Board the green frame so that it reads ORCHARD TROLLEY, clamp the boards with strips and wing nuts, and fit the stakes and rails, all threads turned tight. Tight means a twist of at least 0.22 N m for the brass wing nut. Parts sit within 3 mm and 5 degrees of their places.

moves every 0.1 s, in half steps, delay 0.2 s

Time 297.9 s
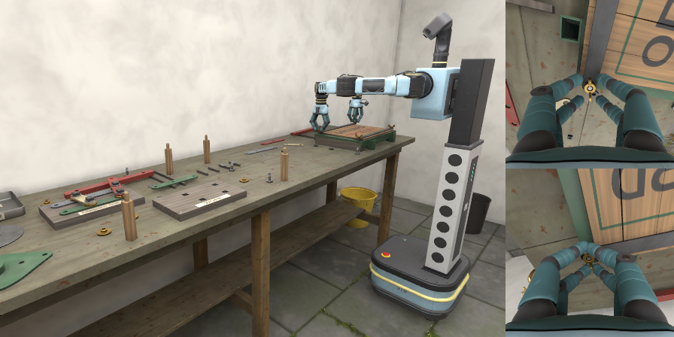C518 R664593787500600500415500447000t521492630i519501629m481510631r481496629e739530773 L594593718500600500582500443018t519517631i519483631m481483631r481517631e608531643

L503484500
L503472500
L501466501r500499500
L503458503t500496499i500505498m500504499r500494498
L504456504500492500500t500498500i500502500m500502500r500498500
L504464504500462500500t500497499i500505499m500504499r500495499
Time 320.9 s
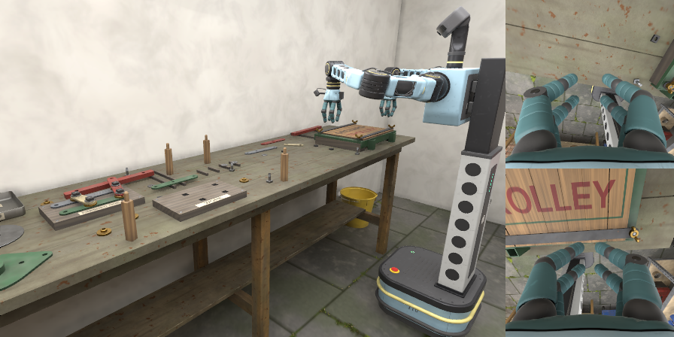C518 R687574722500600500575500566014t518485631i519515631m481515631r481485631e760525736 L587566630500600500557500582033t519525631i519475631m481476631r481524631e606524555

B495554500
B495557500
B495560500
B495563500
B495565501
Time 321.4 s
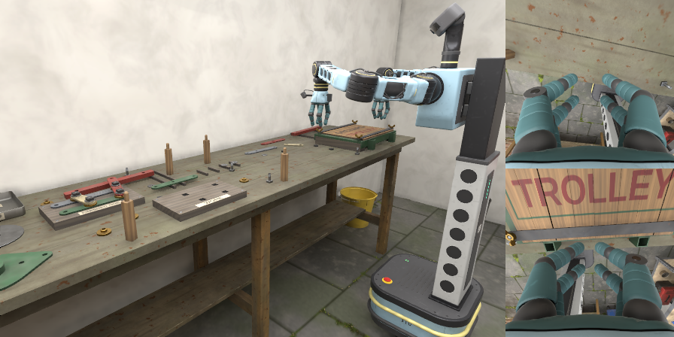C518 R668574700500600500575500567014t518485631i519515631m481515631r481485631e741525713 L569566608500600500557500582033t519525631i519475631m481476631r481524631e587524532

B494566501
B494568500
B494569500
B494571500
B494571501
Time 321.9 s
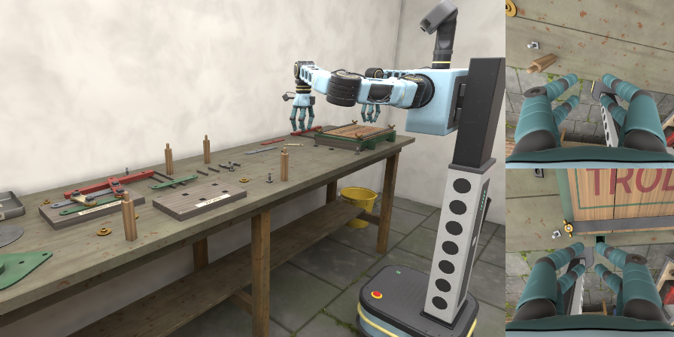C518 R645574673500600500575500567014t518485631i519515631m481515631r481485631e718525685 L546566580500600500557500582033t519525631i519475631m481476631r481524631e564524504

B494572500
B494573500
B494573500
B494573501
B494572501
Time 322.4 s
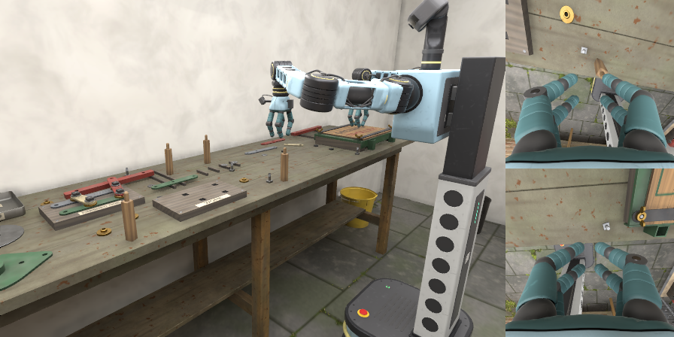C518 R620574643500600500575500567014t518485631i519515631m481515631r481485631e693525656 L521566550500600500557500582033t519525631i519475631m481476631r481524631e540524475

B494572500
B494571500
B494570500
B494568501
B494567500
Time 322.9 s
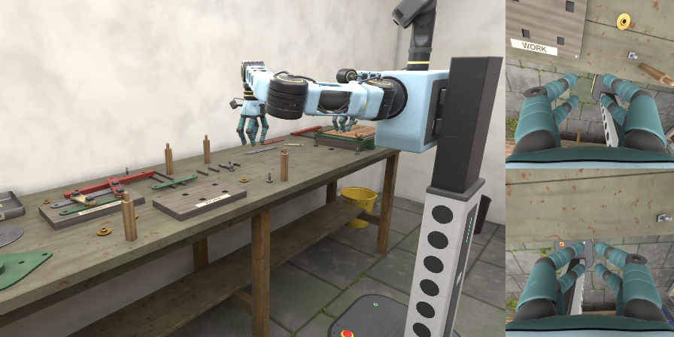C518 R596574613500600500574500567014t518485631i519515631m481515631r481485631e668525626 L497566520500600500556500583033t519525631i519475631m481476631r481524631e515524445

B494565500
B495563500
B495561501
B495559500
B495556500
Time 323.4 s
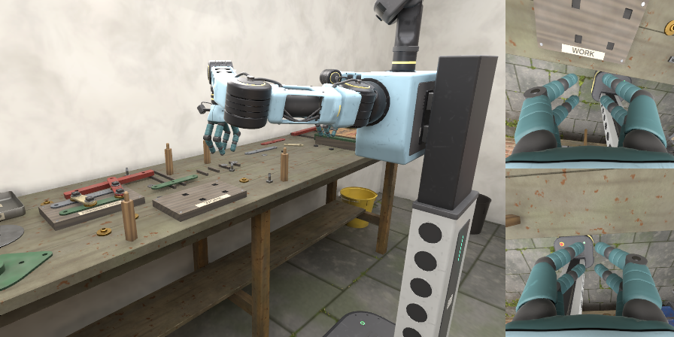C518 R573574586500600500574500567014t518485631i519515631m481515631r481485631e646525600 L474566493500600500556500583033t519525631i519475631m481476631r481524631e493524418

B496553500
B496549501
B496546500
B496543500
B497540500
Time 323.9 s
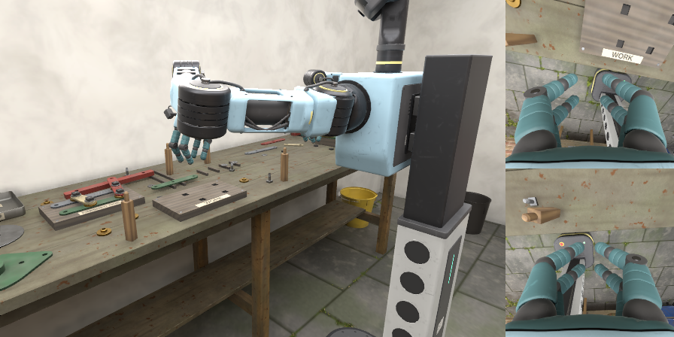C518 R553574562500600500574500567014t518485631i519515631m481515631r481485631e628525578 L454567469500600500556500583033t519525631i519475631m481476631r481524631e476524397

B497536500
L503498500 B497532500
B498528500
B498524500
B498520500
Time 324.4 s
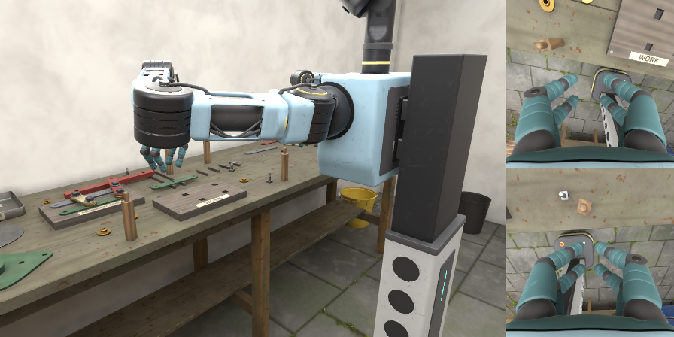C518 R542574549500600500574500567014t518485631i519515631m481515631r481485631e616525564 L443567456500600500556500583033t519525631i519475631m481476631r481524631e464524382

B498516500
B499512500
B500508500
hold
hold
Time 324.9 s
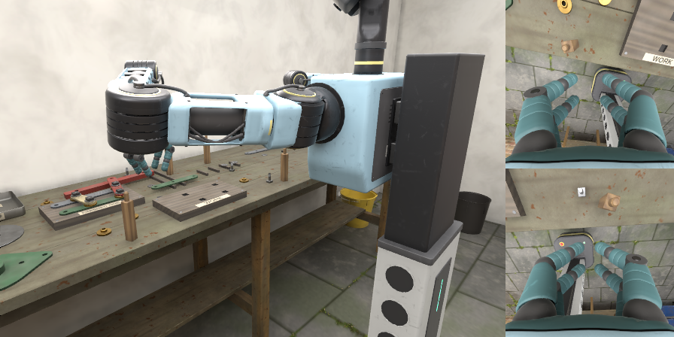C518 R537574542500600500574500567014t518485631i519515631m481515631r481485631e611525558 L438566449500600500556500583033t519525631i519475631m481476631r481524631e459524376

hold
hold
hold
hold
hold
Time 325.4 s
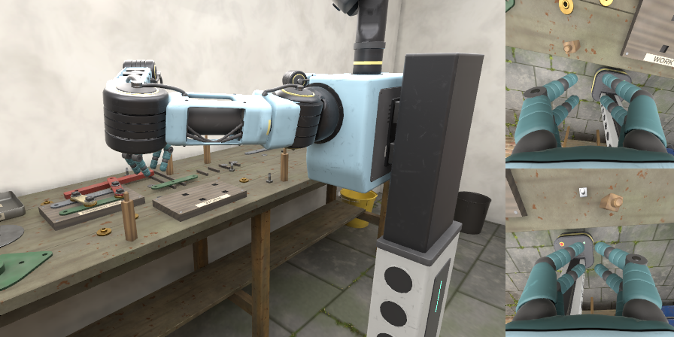C518 R536574542500600500574500567014t518485631i519515631m481515631r481485631e611525558 L438566449500600500556500583033t519525631i519475631m481476631r481524631e459524376

hold
hold
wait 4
L496506496500496500500
L489514495500492500500
L471530490500484500500
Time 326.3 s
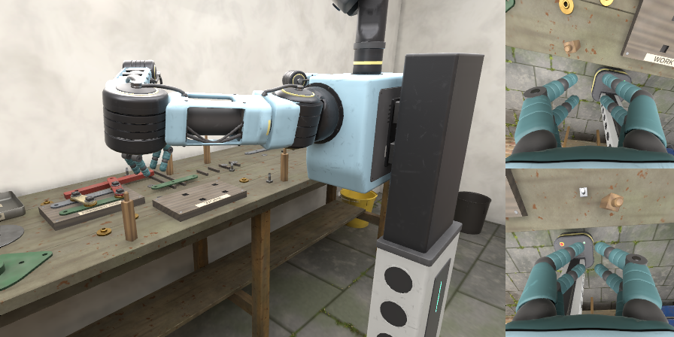C518 R536574542500600500574500567014t518485631i519515631m481515631r481485631e611525558 L437567449500600500556500583033t519525631i519475631m481476631r481524631e459524376

L457542487500476500500
L450552486500472500500
L453552486501472501500
L464550488500480503500
L477548492500488503500
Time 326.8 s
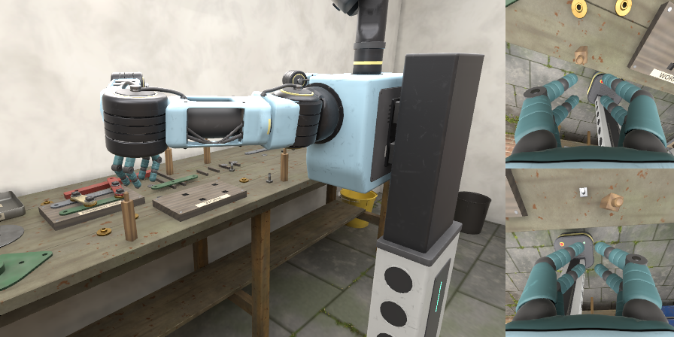C518 R536574542500600500574500567014t518485631i519515631m481515631r481485631e611525558 L429575446501600500542500591033t519525631i519475631m481476631r481524631e459526376

L490546496
L499546499
L501544499
L501544499500500500500
L503536500
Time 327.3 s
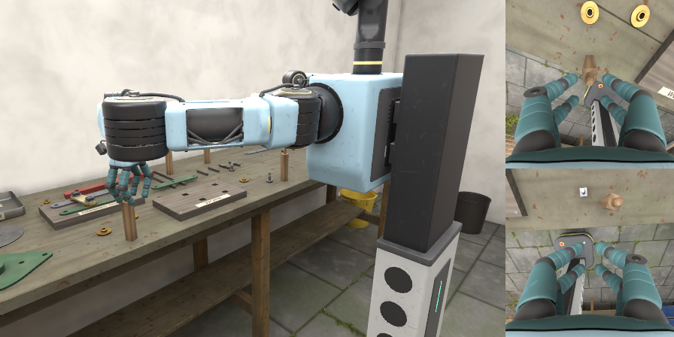C518 R536574542500600500574500567014t518485631i519515631m481515631r481485631e611525558 L426586445500600500537500593033t519525631i519475631m481476631r481524631e458528376

L503526500
L503514500
hold
hold
Lt500495500i500506500m500506500r500494500
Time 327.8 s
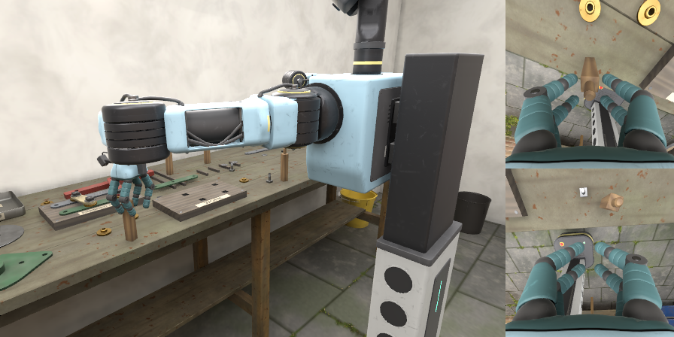C518 R536574542500600500574500567014t518485631i519515631m481515631r481485631e611525558 L426591446500600500537500593033t519525631i519475631m481476631r481524631e458530376

Lt500489500i500512500m500512500r500488500
Lt500493500i500506500m500506500r500494500
Lt500495498i500509497m500509497r500491497
Lt500489495i500519492m500517492r500482492
Lt500482491i500529485m500526486r500473486
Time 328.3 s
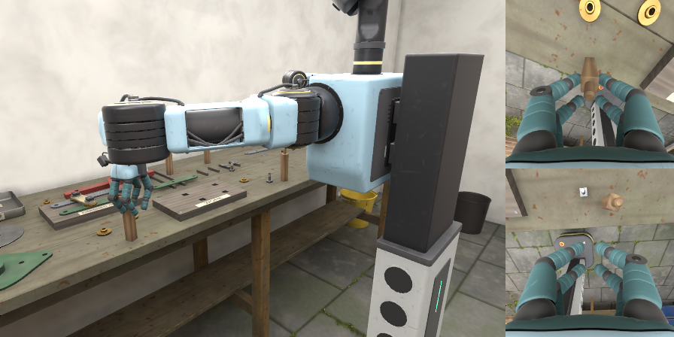C518 R536574542500600500574500567014t518485631i519515631m481515631r481485631e611525558 L426591446500600500537500593018t519517630i519483631m481486630r481514630e458530376

Lt500482492
Lt500481492i500528485m500517491
Lr500484491
Lt500482493
Li500529485
hold
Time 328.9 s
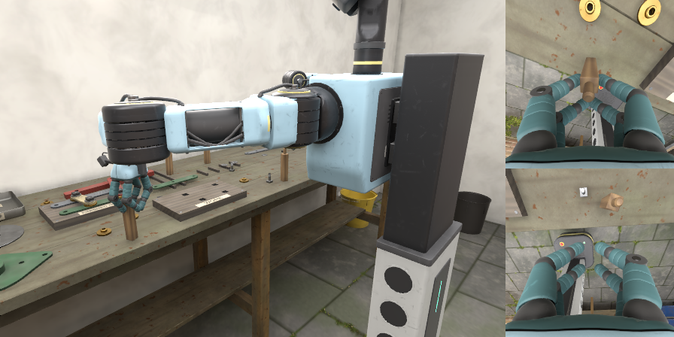C518 R536574542500600500574500567014t518485631i519515631m481515631r481485631e611525558 L426591445500600500537500593016t519516630i519484630m481495626r481505627e458530376

hold
R506496508t500490500i500510500m500509500r500490500 L501490499
R510492518 L501480499
R518486539500498500500i500508500m500508500 L503466500
R526480557 L503454500
R535474574500496500500 L503440500
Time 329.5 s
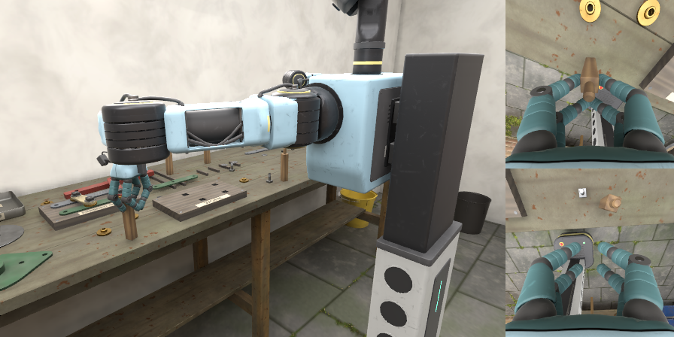C518 R537573544500600500574500567031t518476631i519523631m481523631r481477631e613524557 L426589445500600500537500593016t519516630i519484630m481495627r481505627e458529376

R538470582500496500500 L503428500
R535472577501496501500 L503414500
R530476564 L503408500
R523484546 L501412499
R515488531501498499500 L501426499
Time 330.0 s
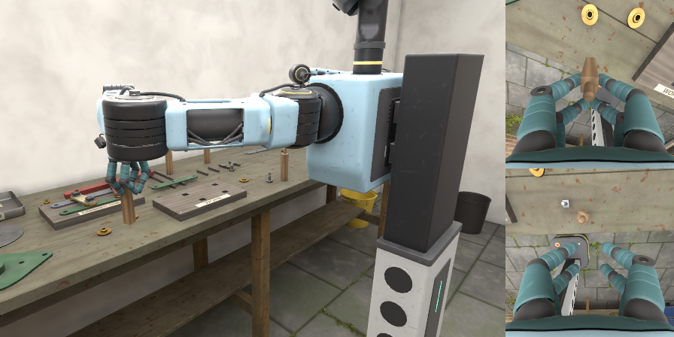C518 R543568559500600500572501569033t518475631i519524631m481524631r481475631e620524556 L426575446500600500537500593016t519516630i519484630m481495627r481505627e458527376

L501446499e499480507
L503464500e497484509
hold
hold
hold
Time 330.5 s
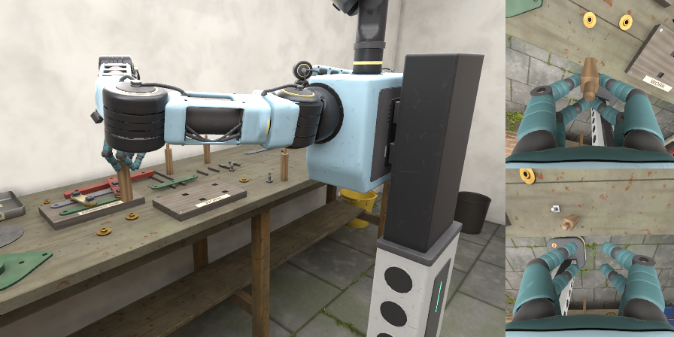C518 R546566564500600500572500570033t518475631i519524631m481524631r481475631e621524556 L426562446500600500537500593016t519516630i519484630m481495627r481505627e458523378

L501498499
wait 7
R496506496500504500500
R488514492500512500500
R471530484500524500500
R458542477500534500500
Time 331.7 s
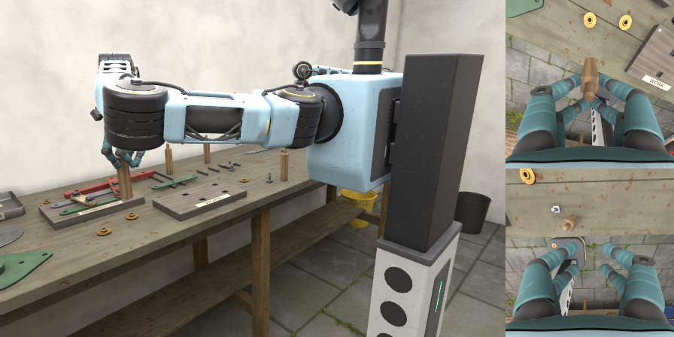C518 R545567563500600500573500568033t518475631i519524631m481524631r481475631e620524556 L426562446500600500537500593016t519516630i519484630m481495627r481505627e458523378

R450550472499540501500
R450552472500540503500
R463552478500530503500
R477548484501520501500e477510503
R491548492e487510502
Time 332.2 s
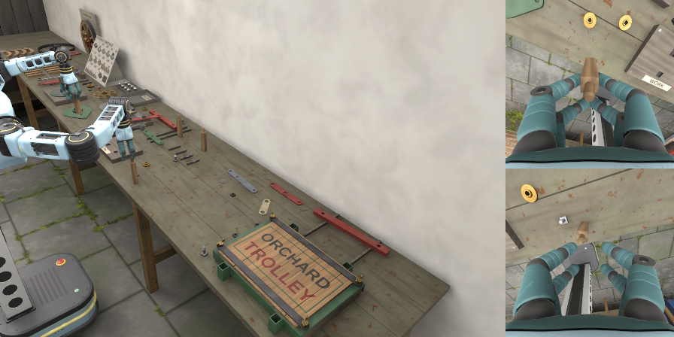C532 R370704597500600500539500408033t518475631i519524631m481524631r481475631e361654520 L267690716500600500589500454016t519516630i519484630m481495627r481505627e197651690

R496546502e501510506
R498546499e500512503
R498544499
R498536499
R498528499
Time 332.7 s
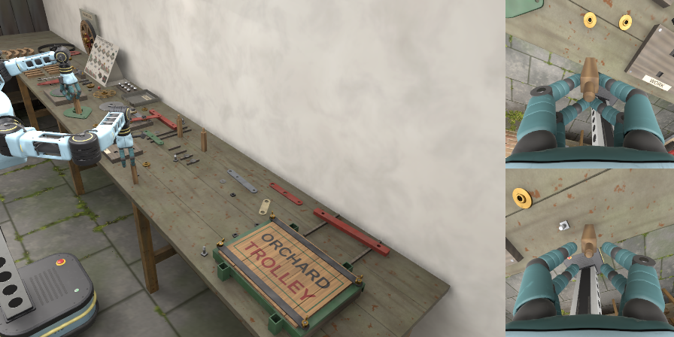C532 R369715598500600500535500406033t518475631i519524631m481524631r481475631e362656522 L267690716500600500589500454016t519516630i519484630m481495627r481505627e197651690

R500516497
hold
hold
Rt500506500i500494500m500495500r500506500
Rt500512500i500488500m500489500r500512500
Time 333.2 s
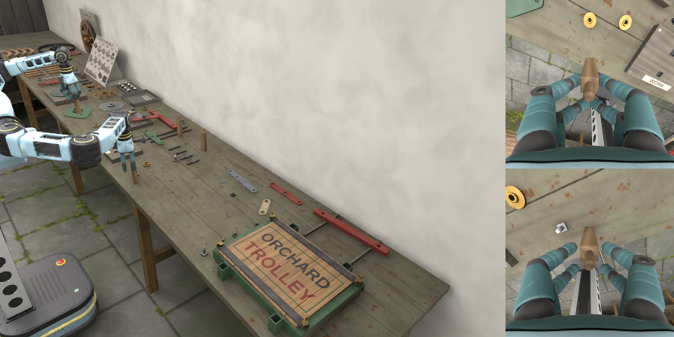C532 R369718598500600500535500406033t518475631i519524631m481524631r481475631e362658522 L267690716500600500589500454016t519516630i519484630m481495627r481505627e197651690

Rt500507500i500494500m500494500r500506500
Rt500506498i500491497m500491497r500509497
R498500499t500512494i500481491m500482492r500517492
Rt500518491i500471485m500474486r500526486
Rt500518492
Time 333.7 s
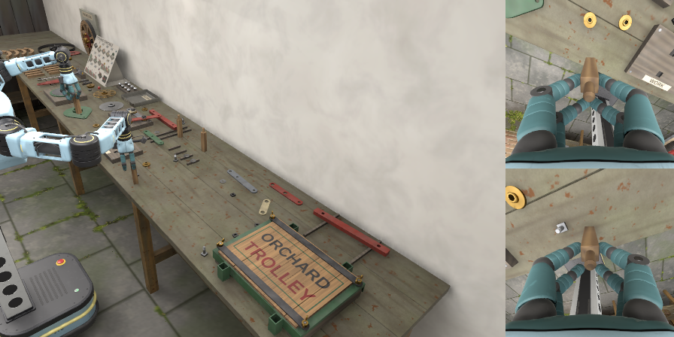C532 R369718598500600500535500406016t518484630i519517630m481508627r481492627e362658522 L267690716500600500589500454016t519516630i519484630m481495627r481505627e197651690

Rt500519492i500471485m500484491r500516491
Rm500484492
Rt500518492
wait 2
R500490497 L504498488
R500478497 L513498477500504500500
R500466497 L526498457500508500500
R498454499 L542498436500512500500
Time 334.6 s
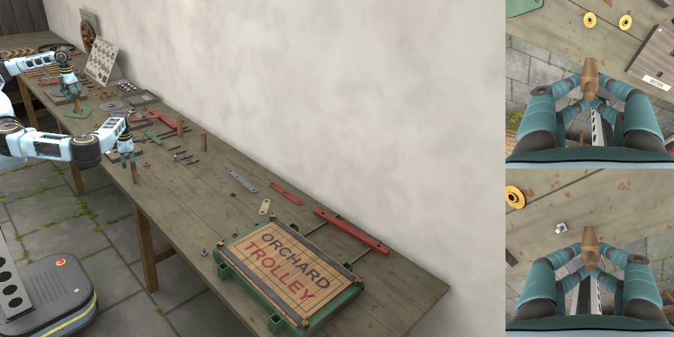C532 R369718598500600500535500406016t518485630i519516630m481505626r481494626e362657522 L267690715500600500589500454016t519516630i519484630m481495627r481505627e197651690

R498440499 L558498413501516498500
R493426499500498500500 L568498396501520498500
R472418506500488500500 L574498385500522500500
R446412514500476500500 L577498382498522499500e573484511
R426422521500468500500 L578500381498522499500e582482508
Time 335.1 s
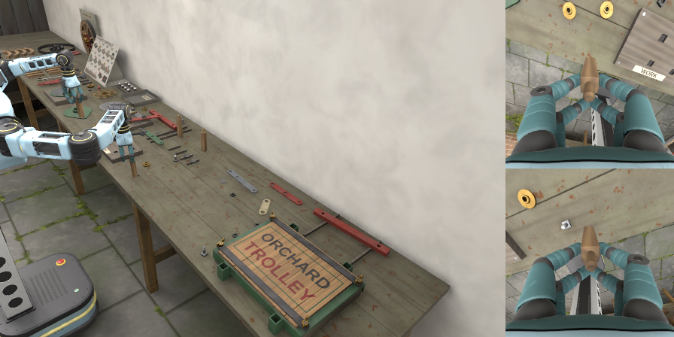C532 R368706598500600500535500406016t518485630i519516630m481505626r481494626e362654522 L278690700500600501584500445016t519516630i519484630m481495627r481505627e205650692

R417436522499464502500 L577500382498522499500e589478503
R423452521499466502500 L576500379498524499500
R435464515499470502500 L577498382498522499500
R453474511502478501500 L573498387498522499500
R468484505502486501500 L568498396498520499500
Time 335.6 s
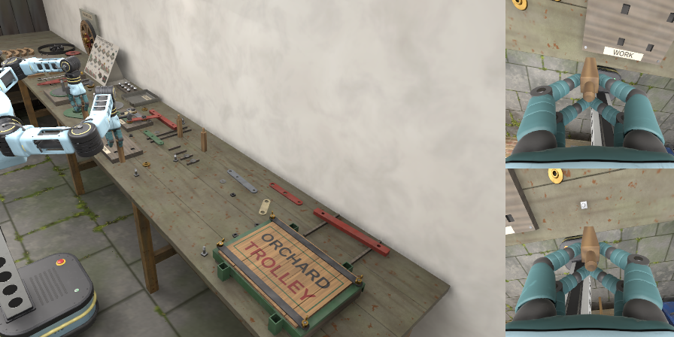C532 R354692603500600500556500417016t518485630i519516630m481505626r481494626e362649528 L294690675500600501573501432016t519516630i519484630m481495627r481505627e223646693

R483490502 L557498410498518499500
L547498427498514499500
L532498449
L520498465500506500500
L509498482
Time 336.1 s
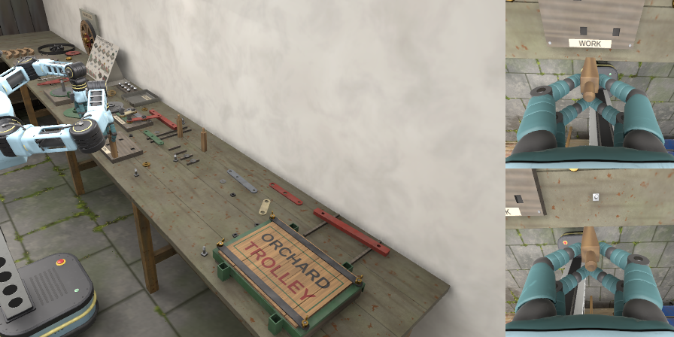C532 R349689604500600501562500422016t518485630i519516630m481505626r481494626e362648529 L307690656500600500564500423016t519516630i519484630m481495627r481505627e240644689

R497500500
L500500497500500497500
hold
hold
hold
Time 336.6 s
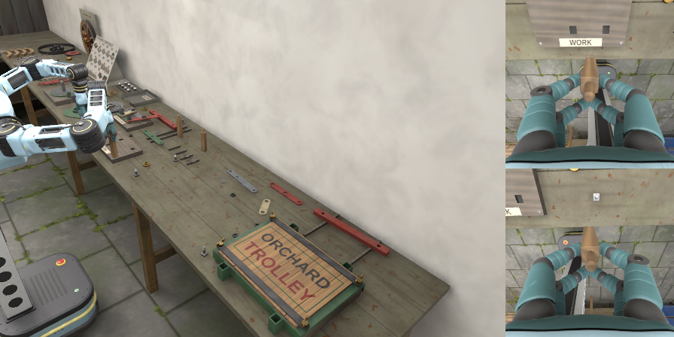C532 R349690604500600501562501422016t518485630i519516630m481505626r481494626e362648530 L310690653500600500563500422016t519516630i519484630m481495627r481505627e242644688

B500499500
B500496500
B500492500
B500487500
B500483500
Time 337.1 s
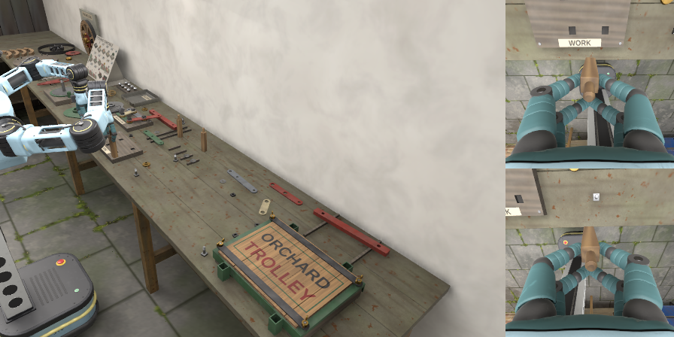C532 R349689603500600500562500422016t518485630i519516630m481505626r481494626e363648528 L310690652501600500563499422016t519516630i519484630m481495627r481505627e243644687

B500478500
B499474499
B499470499
B499467499
B500463500
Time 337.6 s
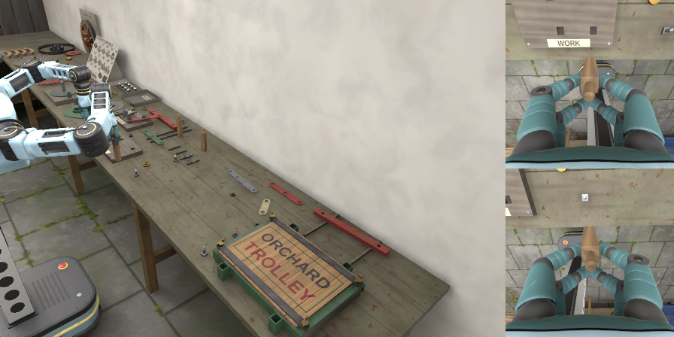C532 R356690595500600500562500422016t518485630i519516630m481505626r481494626e371648519 L317690644500600500563500422016t519516630i519484630m481495627r481505627e251644678

Rt500518493i500470484 B500459500
Lt500483493i500530484 B499455499
B499451499
B499448499
B499446499
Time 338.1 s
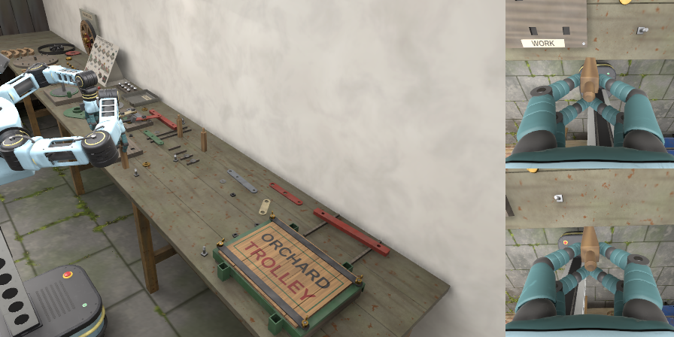C532 R370690578500600500562500421016t518484630i519516630m481505626r481494626e385648501 L331690627500600500562500422016t519516630i519484630m481495627r481505627e265644660

B499443499
B500440499
B500437499
B499435499
B499434499
